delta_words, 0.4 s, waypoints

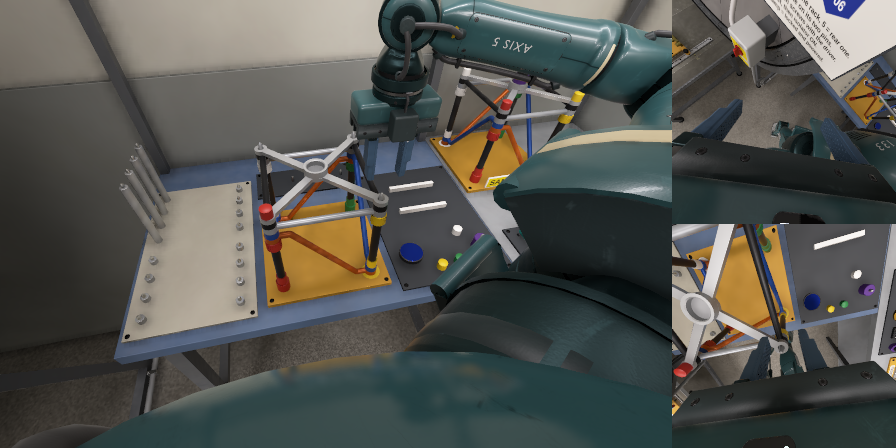R 77 309 395, -1 100 0, 98 1 21, 40. L -292 30 -236, -34 84 41, 68 -8 73, 110. Base. Head -42 48. Camera 555, 0 74 67, 100 0 0

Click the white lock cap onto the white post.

R right 126 down 48 away 48 tipaway 0 B500500500 E501500
